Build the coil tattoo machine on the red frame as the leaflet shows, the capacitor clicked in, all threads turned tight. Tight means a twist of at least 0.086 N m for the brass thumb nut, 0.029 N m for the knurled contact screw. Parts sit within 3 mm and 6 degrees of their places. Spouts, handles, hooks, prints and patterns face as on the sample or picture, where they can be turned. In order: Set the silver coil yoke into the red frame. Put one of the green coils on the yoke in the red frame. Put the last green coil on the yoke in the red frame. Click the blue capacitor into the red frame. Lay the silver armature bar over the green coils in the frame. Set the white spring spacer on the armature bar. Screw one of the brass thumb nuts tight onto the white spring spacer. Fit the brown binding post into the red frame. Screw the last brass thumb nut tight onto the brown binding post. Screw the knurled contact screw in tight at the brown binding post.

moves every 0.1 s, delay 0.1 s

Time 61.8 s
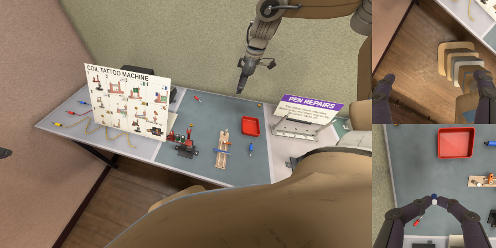C553 R554588362501600500472500404004t500490645i500511646e588506322 L405546263500600500592500538126t500575646i500426647e389479211

R450490471500495501500
R450490471500495501500e472488502
R450490472499495501500e468486500
R449490472499495501500e464487500
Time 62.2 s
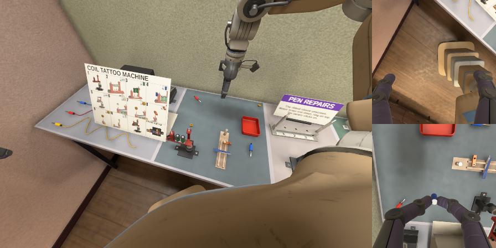C553 R534584351501600500478501402004t500490645i500511646e578500322 L405546263500600500592500538126t500575646i500426647e389479211

R450490472499495501500
R453491473500496501500
R456491475500496501500
R466493480500496500500
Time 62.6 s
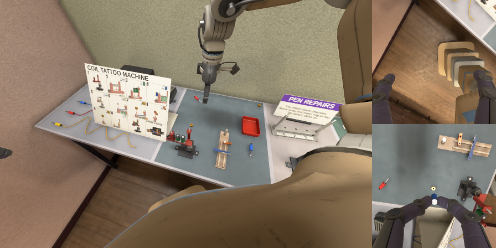C553 R514581340500600501485501401004t500490645i500511646e564497321 L405547263500600500592500538126t500575646i500426647e389479211

R478495487
R490497493499499501500
hold
R501499499
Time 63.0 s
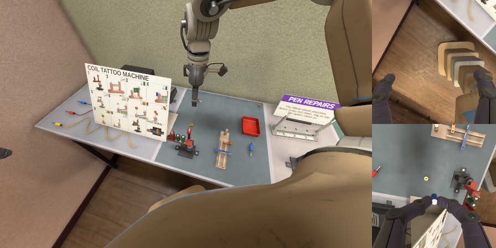C553 R508580337500600500487500401004t500490645i500511646e559496321 L405547263500600500592500538126t500575646i500426647e389479211

hold
hold
B499507497
B498519491
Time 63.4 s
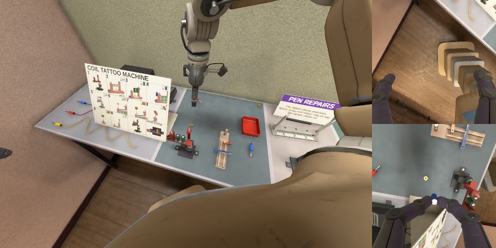C553 R508580336500600499487499401004t500490645i500511646e558496321 L405546263500600500592500538126t500575646i500426647e388479210

B496533484
B495544478
B494552474
B493558472
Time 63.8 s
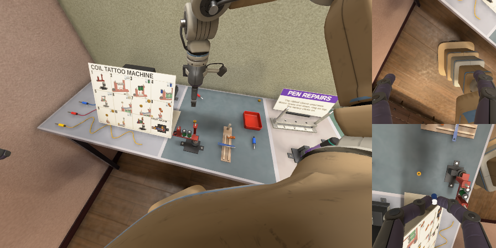C553 R507580336500600500487500401004t500490645i500511646e558496321 L405547263500600500592500538126t500575646i500426647e388479210

B493560471
B493556473
B494549476
B495539481
